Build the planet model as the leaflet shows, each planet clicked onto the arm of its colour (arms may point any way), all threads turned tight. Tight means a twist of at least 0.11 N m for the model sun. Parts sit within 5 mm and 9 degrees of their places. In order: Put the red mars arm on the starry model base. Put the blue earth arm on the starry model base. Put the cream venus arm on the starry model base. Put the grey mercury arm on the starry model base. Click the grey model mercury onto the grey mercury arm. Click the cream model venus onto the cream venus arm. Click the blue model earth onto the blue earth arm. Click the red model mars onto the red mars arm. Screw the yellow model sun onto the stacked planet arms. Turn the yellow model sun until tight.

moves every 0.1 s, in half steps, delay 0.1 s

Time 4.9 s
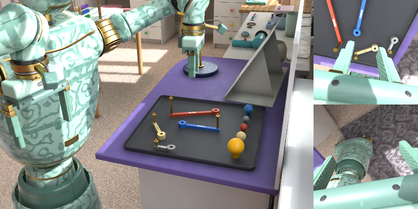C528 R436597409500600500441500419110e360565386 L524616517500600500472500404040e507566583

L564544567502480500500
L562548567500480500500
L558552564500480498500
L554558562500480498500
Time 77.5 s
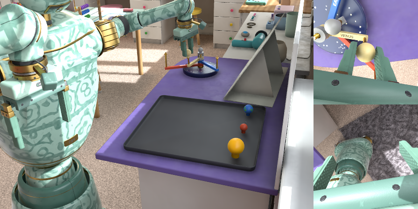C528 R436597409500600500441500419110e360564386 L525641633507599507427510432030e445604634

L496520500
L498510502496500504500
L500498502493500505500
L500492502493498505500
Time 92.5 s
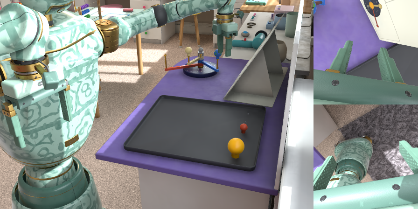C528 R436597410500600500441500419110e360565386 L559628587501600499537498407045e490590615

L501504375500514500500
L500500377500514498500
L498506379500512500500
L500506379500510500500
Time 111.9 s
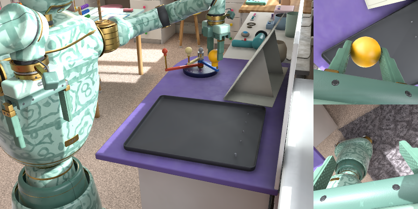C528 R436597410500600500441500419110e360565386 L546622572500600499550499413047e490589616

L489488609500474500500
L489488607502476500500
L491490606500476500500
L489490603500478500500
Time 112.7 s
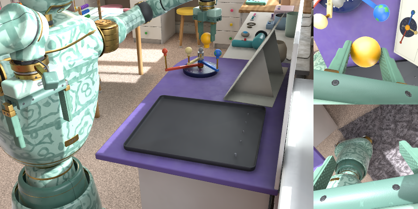C528 R436597410500600500441500419110e360565386 L544619619500600500577500436047e470588628

L494490596502482498500
L497492592504482496500
L497496588505484494500
L498516562504484496500
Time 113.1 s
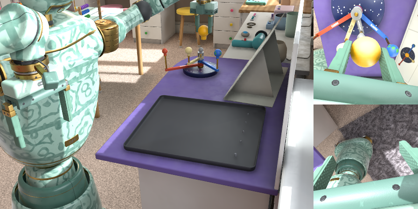C528 R436597410500600500441500419110e360565386 L543618645500600500588500452047e470587628

L500546520504486498500
L503554488504490496500
L505542472505498494500
L508522463504504496500
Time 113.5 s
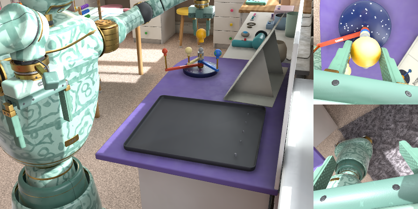C528 R436597410500600500441500419110e360565386 L542627655499600500594501467047e469589629

L508504461
hold
hold
hold
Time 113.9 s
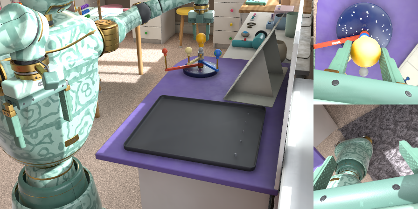C528 R436597410500600500441500419110e360565386 L542631655500600500596500472047e467589629

hold
hold
L508492459
L508492457
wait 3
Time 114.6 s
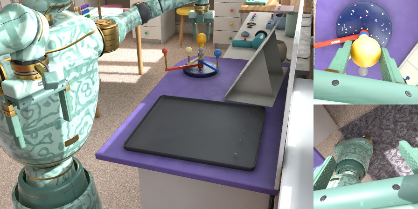C528 R436597410500600500441500419110e360565386 L542632655500600500596500472047e467589629

L501498452
L496504443500514498500
L494506445
L497506449500514498500
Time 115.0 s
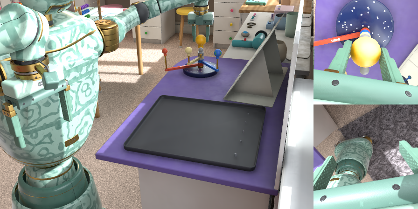C528 R436597410500600500441500419110e360565386 L541633652500600500596500472047e465589630

L500504456
L502502464
L501502468
L501504470
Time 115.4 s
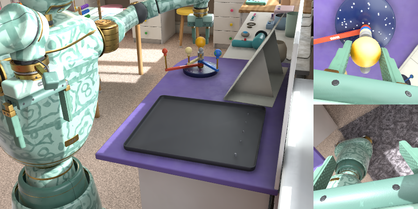C528 R436597410500600500441500419110e360565386 L541635651500600500596500471047e464589631

L501506468
L501506468
hold
hold
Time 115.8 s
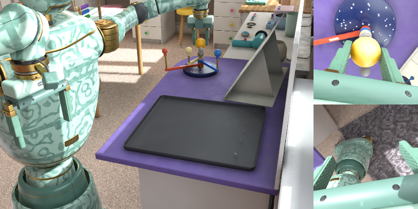C528 R436597410500600500441500419110e360565386 L541636651500600500596500471047e463589631

L499498466
hold
hold
L499502466
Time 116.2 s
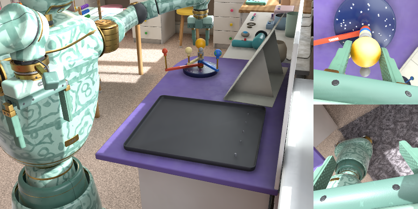C528 R436597410500600500441500419110e360565386 L541636651501600500596499472047e463589631

L499504466500520500500
L499504468502558500500
L499502468502598500500e571524471
L499502468502616498500
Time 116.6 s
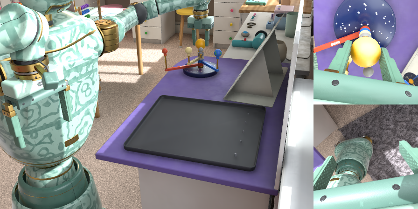C528 R436597410500600500441500419110e360565386 L541637651500600500587500451047e463590631

L499502468502620498500
L499502470502622498500
L499500470502622500500
L497500472502620500500
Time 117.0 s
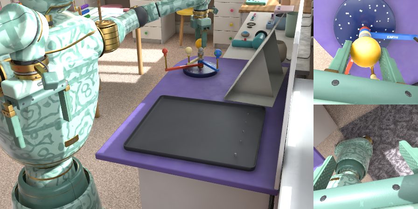C528 R436597410500600500441500419110e360565386 L541637650501600500527500404047e464593630

L497500472502620498500e565510474
L497500472504622498500e567516473
L497500474504622498500
L496500476504620498500
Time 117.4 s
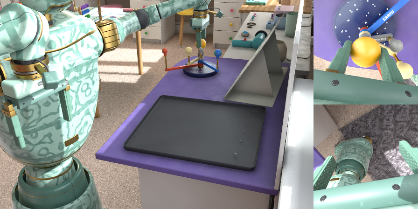C528 R436597410500600500441500419110e360565386 L541637650500600499440500420047e466597630

L496498476504616496500
L496498478502614496500
L496498478502616496500
Re569470509 L498498478502614496500e557506474
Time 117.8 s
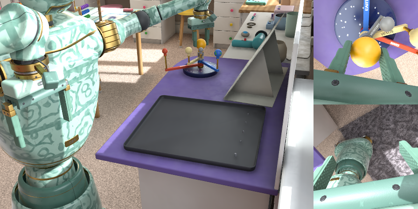C528 R436597410500600500441500419110e360565386 L541637650499600500403499476047e466598630

L498498478500616496500e559506472
L498496478500618496500e557502474
L498496478501616494500
L498496478501614494500
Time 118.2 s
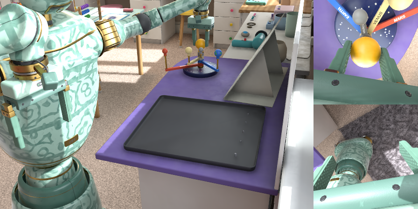C528 R436598409500600500441500419110e360564386 L541637650499600500421499561047e467601629

L498496478501614494500
L496496478500614496500
L496496478500614496500e555498475
L496496478500616496500e555498475
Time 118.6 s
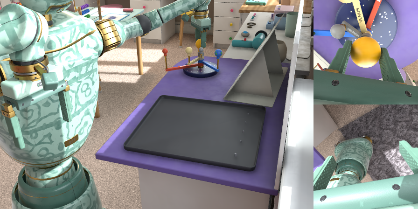C528 R436597409500600500441500419110e360564386 L541637650500600500477500597047e467602628

L496496478500606496500e551498475
L496496478500570498500
hold
L494496477502508498500
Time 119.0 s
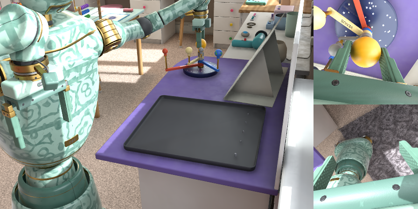C528 R436597409500600500441500419110e360564386 L541637650500600499536500593047e469605628

hold
hold
L494496479500502500510
L494496479500502500509
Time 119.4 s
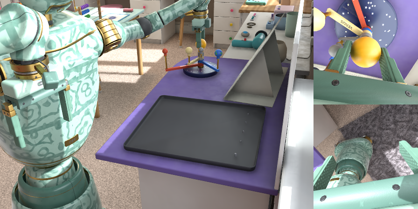C528 R436597410500600500441500419110e360564386 L541637650501600500536500593048e468605628

hold
hold
L495490473500502498500
L495482471500488498500
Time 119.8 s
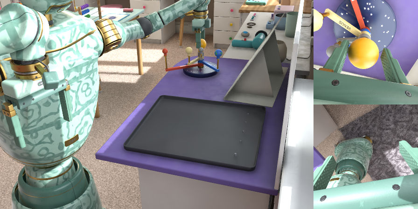C528 R436597410500600500441500419110e360564386 L541637651500600500535500594056e469605628

L495476469500468498500
L495478467498436500500
L497486470498408500500e548472481
L499492472498396500500e550478479
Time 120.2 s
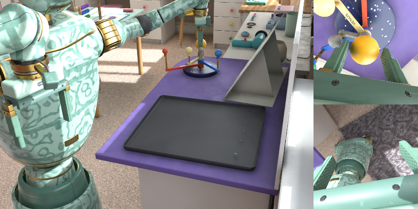C528 R436597410500600500441500419110e360564386 L541635651500600500499500600056e468602628

L499492470498394498500e550480481
L497492470498394500500e550476481
L497492470498394500500e548476481
L499492470498396500500e550478479
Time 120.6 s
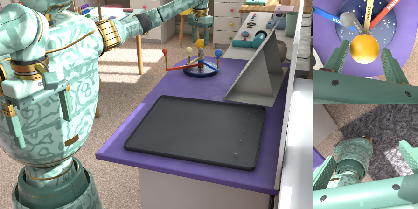C528 R436597410500600500441500419110e360564386 L541635651500600500425500566056e467601629

L499492470500396500500e550480481
L501492468500394500500e554480479
L501492468498398498500
L501492468498398498500
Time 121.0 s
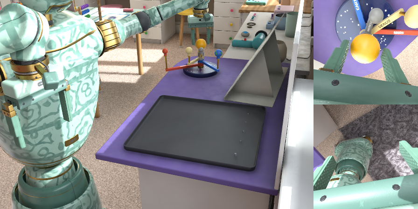C528 R436597410500600500441500419110e360564386 L541635650500600500402500479056e466598629

L499494468498396500500e555480477
L501494468498398500500e557482476
L501494468500400500500e559484476
L501494468500398500500e557482476
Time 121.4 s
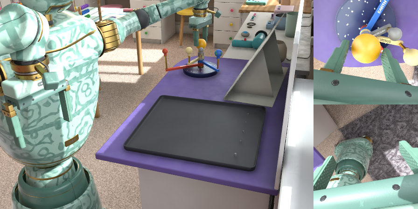C528 R436597410500600500441500419110e360564386 L541635651500600500442500419056e465596630

L501494466498398500500e559488474
L501496466498398500500
L501496466500400500500
L501496466500398500500e559486476
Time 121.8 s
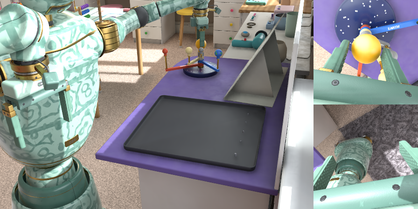C528 R436597410500600500441500419110e360565386 L541635650500600500521500402056e465593630

Re572476507 L501496468498398500500e563494474
L501496468498398498500e561496474
L501500466500406500500
L502504464500430500500
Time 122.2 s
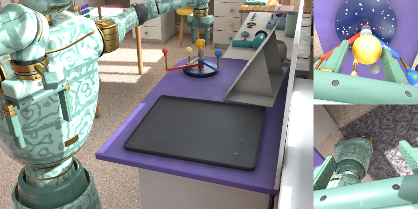C528 R436598410500600500441500419110e360565386 L541635651500600500587500450056e464591630

L499510468500460500500
L499510470500486500500
hold
L501500466500512498500
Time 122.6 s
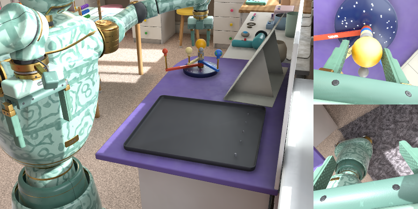C528 R436597410500600500441500419110e360565386 L541637651500600500598500482056e463588631

L501498466
hold
hold
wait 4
L499500468500512500486
